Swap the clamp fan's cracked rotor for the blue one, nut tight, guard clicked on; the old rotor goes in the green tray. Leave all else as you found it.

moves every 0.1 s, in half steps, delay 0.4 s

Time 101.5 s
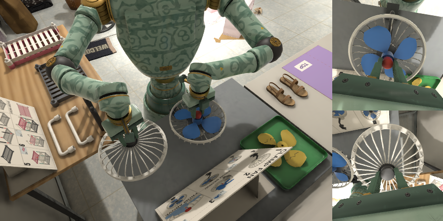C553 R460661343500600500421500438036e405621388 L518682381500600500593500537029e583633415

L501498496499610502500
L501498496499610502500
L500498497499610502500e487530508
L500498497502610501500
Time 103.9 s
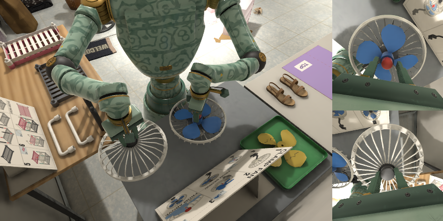C553 R460661343500600500421500438036e405621388 L519682381500600500462500407049e575651420

R523498516 L517428507499492502500
R545496530 L538428515500484500506
R567496544 L563454526501474498500
R582498554 L580478533500466500511
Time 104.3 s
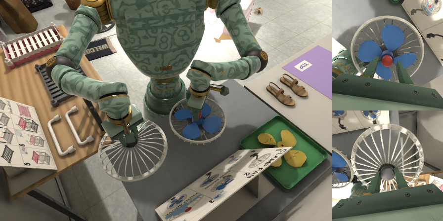C553 R460661343500600500421500439036e405621388 L519678381500600500461500408049e575648419

R588498559 L586488535502464501500
R588498559e555498493 L584490534502464501504e569484558
R587498558e561500495 L584490534501462498500e564486561
R587498558 L584490534501462498505
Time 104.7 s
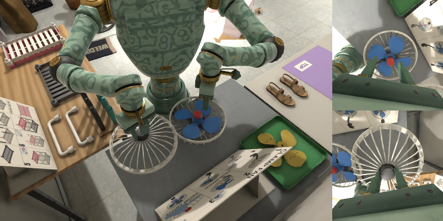C553 R471661350500600500421500439036e409620387 L529666384501600499475499403060e586635418

R588496559 L584490534501464498500
R588498559 L584492534501464498505
R588498559 L584490534500464500500
R583502555e573502511 L583490533500466500504
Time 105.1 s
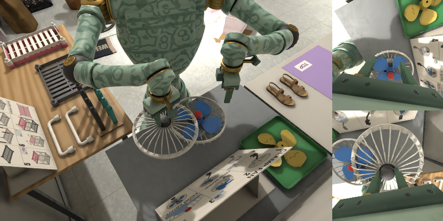C553 R490661363500600500421500439036e420619386 L547663391500600499502499400069e601632430

R575510549 L578490532501466498500
R556528538 L566492528501470498500
R528548520 L548494520500480500500
R508554506 L529496511500488500500
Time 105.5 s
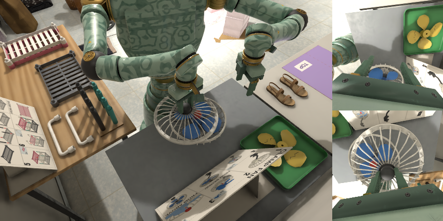C553 R509661376500600500421500439036e436616386 L565661398500600499529499404078e613627447

R500542500
R497528500
R497520500 L499500502
R499514502
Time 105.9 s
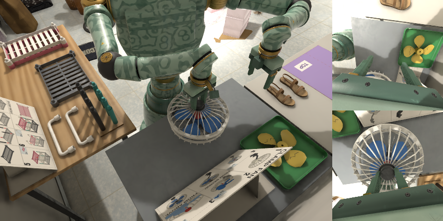C553 R519668382500600500421500439036e447620389 L578660403500600499546499411078e619622461

hold
hold
R500506500
R500512500
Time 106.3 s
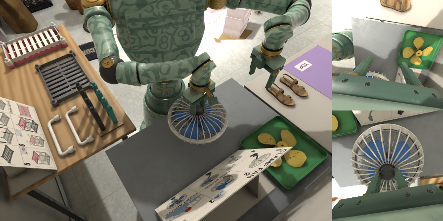C553 R519675382500600500421500438036e447625390 L579660404500600499547499412078e620621462

R500518500
R500522500
hold
hold
R499514502
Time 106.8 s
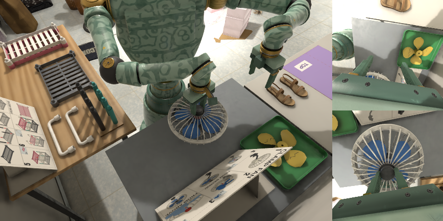C553 R519675382500600500421500438036e447626390 L579660404500600499547499412078e620621462

R499506502
R500500500
R500494500
R500492500
hold
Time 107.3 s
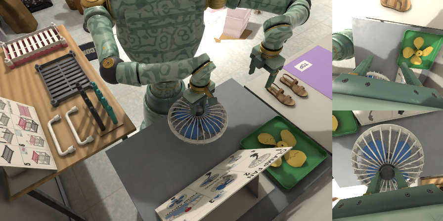C553 R519675382501600500421500438036e447626390 L579660404500600499547499412078e620621462

hold
hold
hold
R500494500
R500496500500500500520
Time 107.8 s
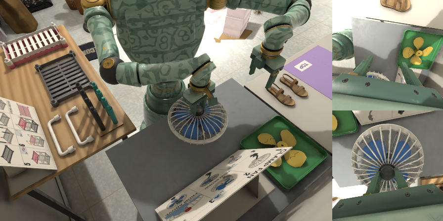C553 R519675382500600500421500438036e447626390 L579660404500600499547499412078e620621462

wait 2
R499502502
R499498502
R499480502e498494499
R494458501498500499505e496478495
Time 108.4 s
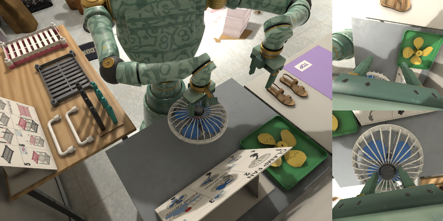C553 R519675382500600500421500438056e447625390 L579660404500600499547499412078e620621462

R480438500e482460487
R460424498500500500513e461446482
R434434496e438452480
R413448494502500501511e418464483
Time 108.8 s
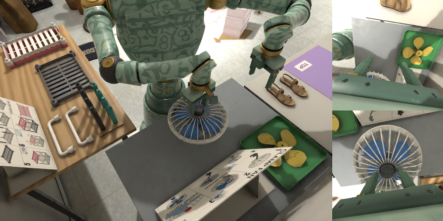C553 R519672382500600500421500438061e447625390 L579660404500600499547499412078e620621462

R406458494e412470488
R410462494502500501505e417472495
R432472498e436478500
R454480499e459484502
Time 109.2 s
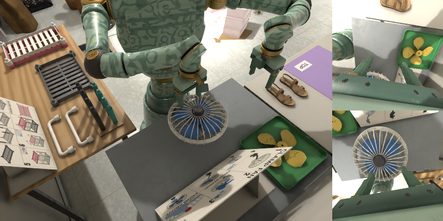C553 R509658382501600499421500438085e439615386 L579660404500600499547499412078e620621462

R477490501
R493498500
hold
hold
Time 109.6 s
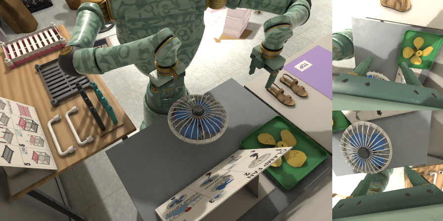C553 R492651380501600500421501438090e421610385 L579660404500600499547499412078e620621462

R499498502
hold
hold
hold
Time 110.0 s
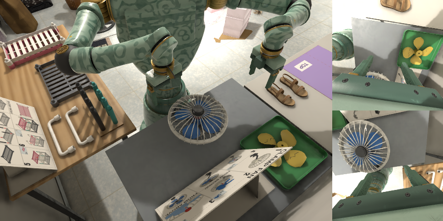C553 R490650380500600500421500438090e419609385 L579660404500600499547499412078e620621462

hold
hold
hold
hold
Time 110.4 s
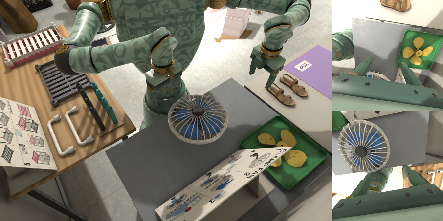C553 R490650380500600500421500438090e419609385 L579660404500600499547499412078e620621462

hold
hold
hold
hold
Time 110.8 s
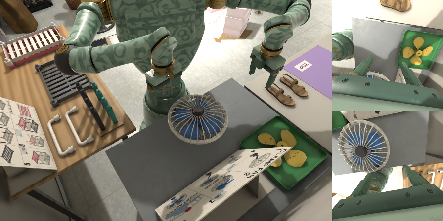C553 R490650380500600500421500438090e419609385 L579660404500600499547499412078e620621462

done
